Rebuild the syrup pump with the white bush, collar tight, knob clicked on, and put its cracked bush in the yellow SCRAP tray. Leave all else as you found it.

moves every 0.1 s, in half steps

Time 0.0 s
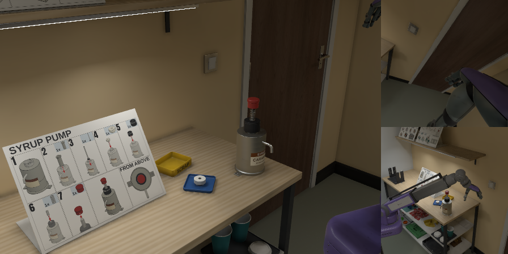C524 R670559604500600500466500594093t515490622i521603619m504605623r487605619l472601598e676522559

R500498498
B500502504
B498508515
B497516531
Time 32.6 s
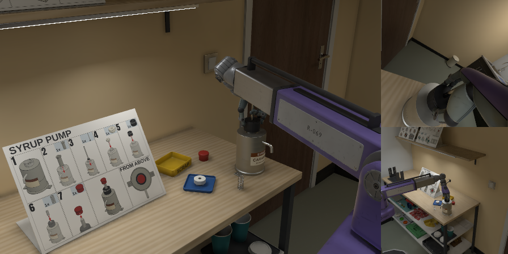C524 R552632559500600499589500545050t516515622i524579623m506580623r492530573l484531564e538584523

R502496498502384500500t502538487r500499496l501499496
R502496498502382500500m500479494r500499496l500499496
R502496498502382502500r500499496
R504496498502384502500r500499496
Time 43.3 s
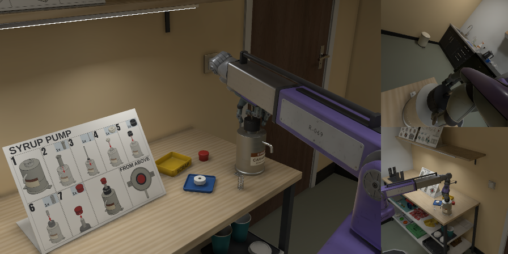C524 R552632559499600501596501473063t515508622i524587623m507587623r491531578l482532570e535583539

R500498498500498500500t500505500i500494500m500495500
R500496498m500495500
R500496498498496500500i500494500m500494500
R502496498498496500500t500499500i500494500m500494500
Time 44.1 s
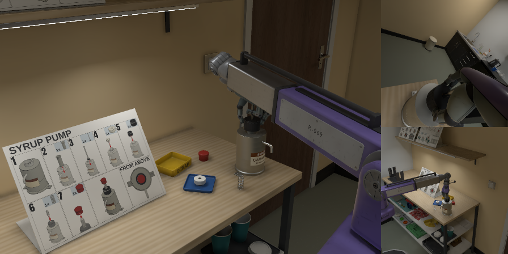C524 R552632559499600499600500491051t515514622i524580623m506579623r491531576l482531568e535583536

R500496500502406500500t503536489m499479494r500499496l502499496
R502496498502388500500t504537488i498477496m500477493r500499496l502499496
R502496498500384500500r500499496l501499496
R502496498502384500500t503537487r500499496l501499496
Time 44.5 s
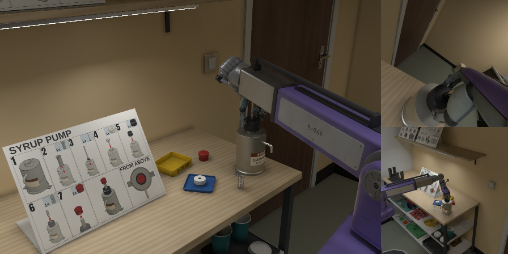C524 R552631559500600499579501562049t516514622i524579623m505578623r492529572l484530563e542583518

R500496498502384500500t502538487m500479493r500499496
R500496498502384500500r500499496l500500497
R500496498502384502500
R502496496502384502500t501537487r500499496
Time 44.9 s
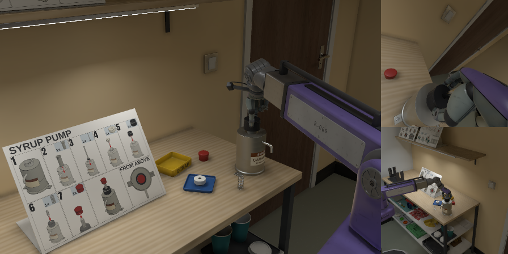C524 R552631559501600499520501598049t516515622i524579623m505579623r492528569l484530559e558583508

R502494496502386502500r500500496l500501499
R502494498502384502500
R502494498500384504500
R502494498500384504500m501478493r500500497l500501499
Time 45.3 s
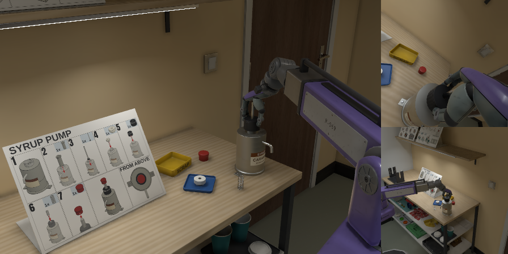C524 R552631558501600500437501577049t515515622i524580623m505579623r492528566l483531557e575583513

R502494498500384504500
R502494498500382502500
R502492500498390502500
R502492500498430502500
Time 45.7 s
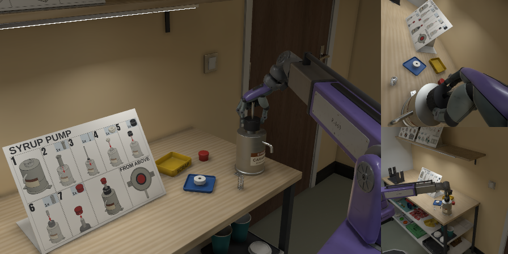C524 R552631559501600501401501513049t515515622i524580623m506579623r492528564l483531556e582582531

R502494498498470504500
R502494498
hold
hold
R502496498500502500500t500520496i499488499m500488498
